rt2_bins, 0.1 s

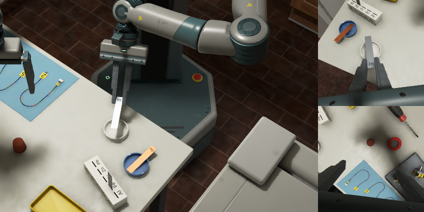R 561 -432 214, 0 0 -100, 0 -100 0, 128. L 498 -139 78, 55 -10 -83, -17 -99 1, 18. Camera 1414 -118 1309, -59 6 -81, 4 100 5

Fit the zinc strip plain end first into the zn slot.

0 128 128 128 128 128 128 0 132 127 129 118 130 138 234
